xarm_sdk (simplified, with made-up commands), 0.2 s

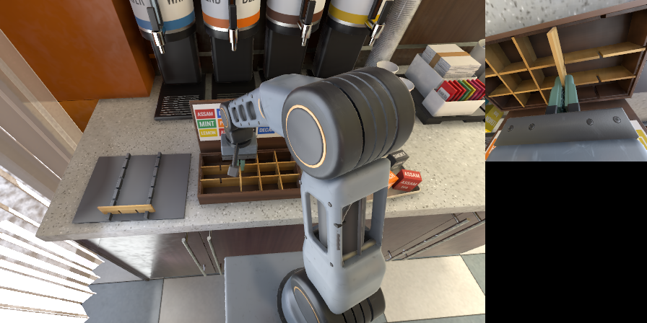R 428 141 85, -5 -1 -100, 0 100 -1, 3. Base. Head -4 53. Camera 14 161 645, 60 -4 -80, -7 -100 0
arm.set_servo_cartesian([427.6, 141.0, 85.4, -179.6, -2.9, 179.8])
arm.set_gripper_position(25)
base.move(0.0, 0.0, 0.0)
head.move(-4.1, 53.0)

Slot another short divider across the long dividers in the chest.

arm.set_servo_cartesian([428.5, 140.9, 82.8, -179.6, -2.9, 179.8])
arm.set_gripper_position(0)
